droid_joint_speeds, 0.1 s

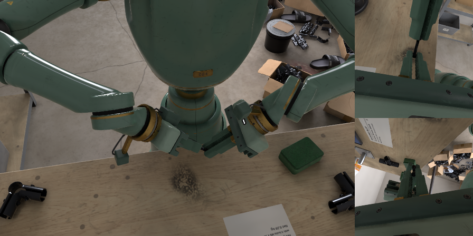R joints 102 50 -105 108 138 -53 112, 454 -93 166, -1 70 -72, -84 -39 -38, 9. L joints 74 28 -76 102 -106 60 -41, 453 -54 136, 1 -75 -66, -100 -1 -1, 8. Torso joints 367. Camera 832 -185 759, -61 10 -79, 16 99 -1

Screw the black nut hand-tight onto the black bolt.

[0.49, -0.08, -0.63, 0.08, 0.26, 0.43, 1.56, 0.83, 0.01, 0.00, 0.00, 0.01, 0.00, 0.01, 0.01, 1.00, -0.005]
